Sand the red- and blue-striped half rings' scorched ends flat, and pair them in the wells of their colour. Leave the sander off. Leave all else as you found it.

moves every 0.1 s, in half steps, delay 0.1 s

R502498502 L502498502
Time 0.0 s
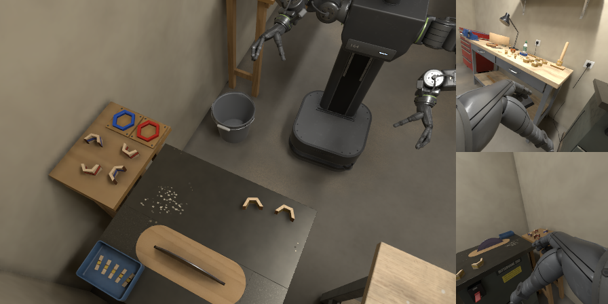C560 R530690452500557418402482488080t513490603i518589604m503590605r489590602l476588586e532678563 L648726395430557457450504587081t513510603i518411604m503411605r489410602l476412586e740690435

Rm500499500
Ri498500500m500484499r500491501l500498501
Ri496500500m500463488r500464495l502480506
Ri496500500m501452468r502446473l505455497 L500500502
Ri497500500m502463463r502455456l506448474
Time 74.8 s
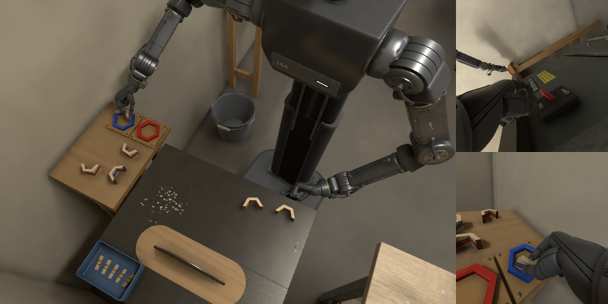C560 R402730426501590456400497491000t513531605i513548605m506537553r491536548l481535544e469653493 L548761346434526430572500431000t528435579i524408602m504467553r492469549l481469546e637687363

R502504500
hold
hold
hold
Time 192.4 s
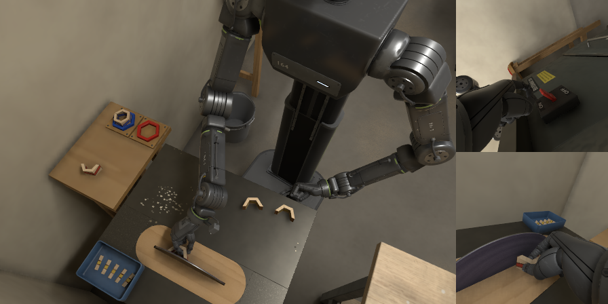C560 R462735302505587450402495482000t515532604i514548605m505538553r492536547l482535543e486689403 L548761346434526430572500431000t528435579i524408602m504467553r492469549l481469546e637687363

R498502498
R498502498
R498502498
R498502498
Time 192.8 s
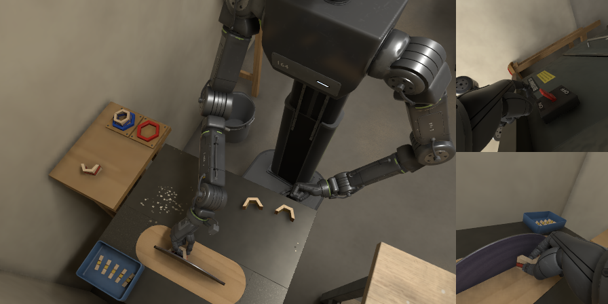C560 R462735301505587450402495482000t515532604i514548605m505538553r492536547l482535543e486688403 L548761346434526430572500431000t528435579i524408602m504467553r492469549l481469546e637687363

R498502498
R498502498
Rt499513495
hold
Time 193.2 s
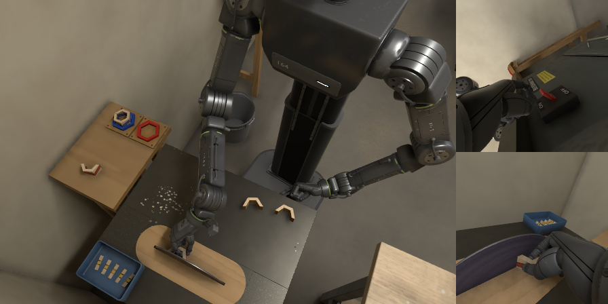C560 R462735301505587451402495482000t515532604i514548605m505538553r492536547l482535543e486688402 L548761346434526430572500431000t528435579i524408602m504467553r492469549l481469546e637687363

hold
hold
hold
hold
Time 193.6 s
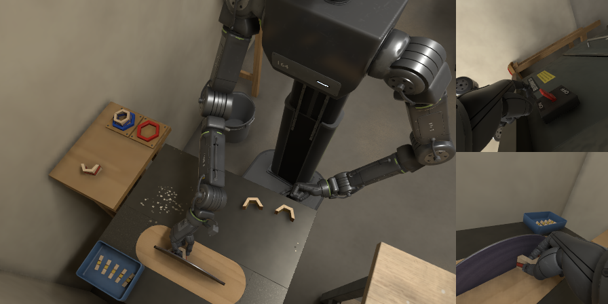C560 R462735301505587450402495482000t515532604i514548605m505538553r492536547l482535543e486688402 L548761346434526430572500431000t528435579i524408602m504467553r492469549l481469546e637687363

hold
hold
hold
hold
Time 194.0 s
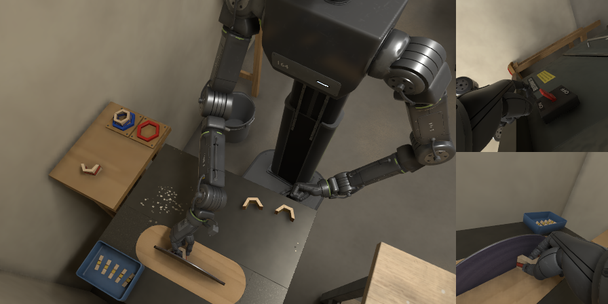C560 R462735301505587450402495482000t515532604i514548605m505538553r492536547l482535543e486688402 L548761346434526430572500431000t528435579i524408602m504467553r492469549l481469546e637687363

hold
hold
hold
hold
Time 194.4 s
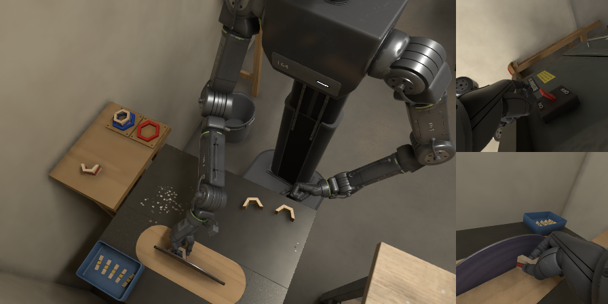C560 R462735301505587450402495482000t515532604i514548605m505538553r492536547l482535543e486688402 L548761346434526430572500431000t528435579i524408602m504467553r492469549l481469546e637687363

hold
hold
hold
hold
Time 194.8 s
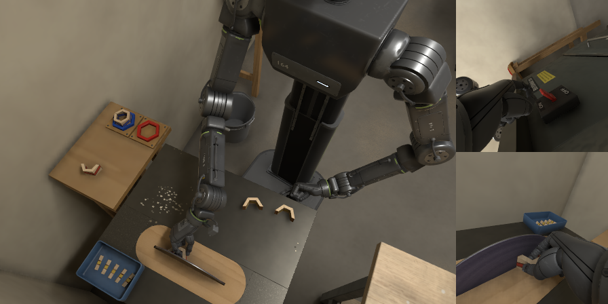C560 R462735301505587450402495482000t515532604i514548605m505538553r492536547l482535543e486688402 L548761346434526430572500431000t528435579i524408602m504467553r492469549l481469546e637687363

hold
R498502500
hold
hold
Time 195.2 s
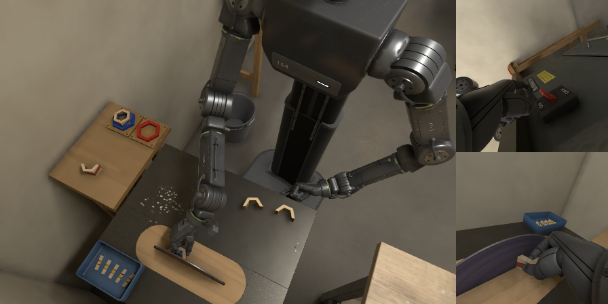C560 R462735301505587451402495482000t515532604i514548605m505538553r492536547l482535543e486688402 L548761346434526430572500431000t528435579i524408602m504467553r492469549l481469546e637687363

hold
hold
hold
R500502500
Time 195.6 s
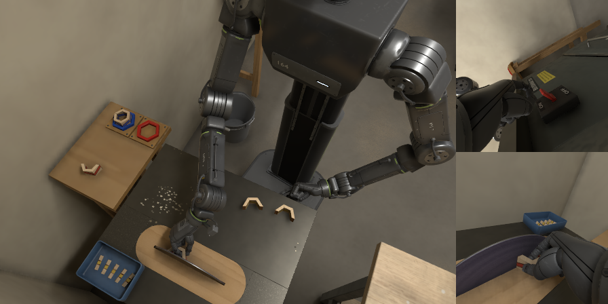C560 R461735301505587451402495482000t514532604i514548605m505538553r492536547l482535543e486688402 L548761346434526430572500431000t528435579i524408602m504467553r492469549l481469546e637687363

hold
hold
hold
hold
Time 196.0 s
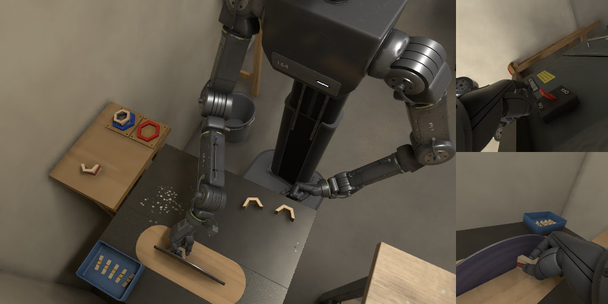C560 R461735301504587451402495482000t514532604i514548605m505538553r492536547l482535543e486688402 L548761346434526430572500431000t528435579i524408602m504467553r492469549l481469546e637687363

hold
hold
R500502500500502500500
R502502500500504500500
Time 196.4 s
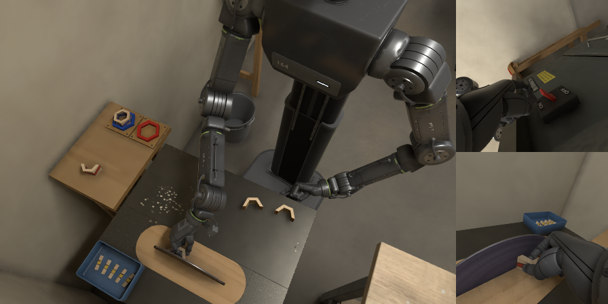C560 R461735301504587451402495482000t514532604i514548605m505538553r492536547l482535543e486688402 L548761346434526430572500431000t528435579i524408602m504467553r492469549l481469546e637687363

R502502498500508500500t498513495i502487495
R502502498500508498500
R502502498500510498500
R502502498500508500500
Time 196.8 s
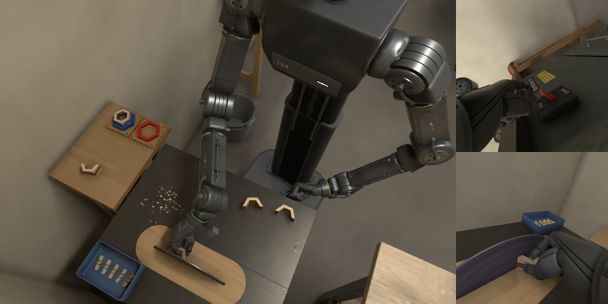C560 R462735301503587450401495486000t514532604i514548605m505538553r492536547l482535543e487688401 L548761346434526430572500431000t528435579i524408602m504467553r492469549l481469546e637687363

R502502498500506500500
hold
hold
hold
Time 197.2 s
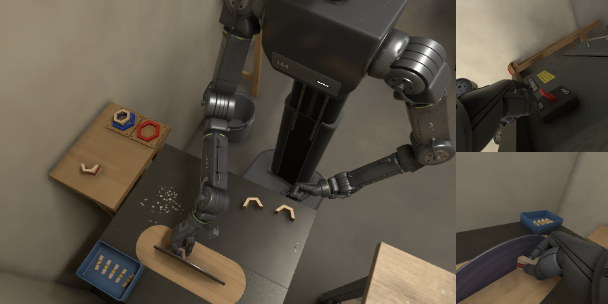C560 R462735300501587450401495489000t513532604i514548605m505538553r492536547l482535543e488687400 L548761346434526430572500431000t528435579i524408602m504467553r492469549l481469546e637687363

hold
hold
hold
Rt501513496
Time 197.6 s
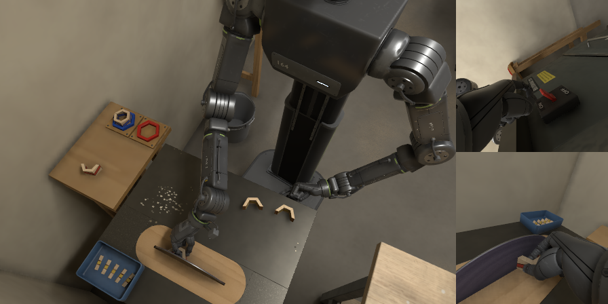C560 R462735300501587450401495489000t513532604i514548605m505538553r492536547l482535543e488687400 L548761346434526430572500431000t528435579i524408602m504467553r492469549l481469546e637687363

hold
hold
R500502500
hold
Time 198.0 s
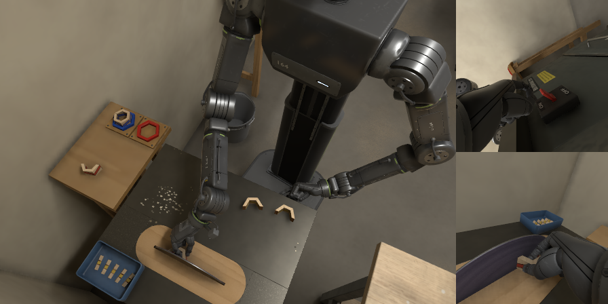C560 R462735300501587450401495489000t513532605i514548605m505538553r492536547l482535543e488687400 L548761346434526430572500431000t528435579i524408602m504467553r492469549l481469546e637687363

hold
hold
hold
R502502502500502500500
